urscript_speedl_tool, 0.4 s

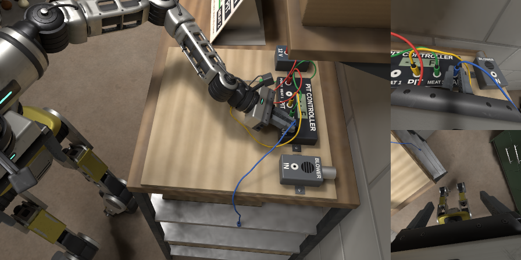R -276 473 217, 0 100 0, -45 0 -89, 110. L 219 737 499, 85 46 -26, -30 0 -96, 12. Base. Camera 1667, -4 83 55, 100 4 0

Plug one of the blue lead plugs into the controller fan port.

speedl(in_tool([0.000, 0.000, 0.000, 0.00, 0.00, 0.00]), a=5) # right
rq_move(0) # right
speedl(in_tool([0.010, 0.001, -0.005, 0.00, 0.00, 0.00]), a=5) # left
rq_move(254) # left
set_base([0.000, 0.000, 0.000])
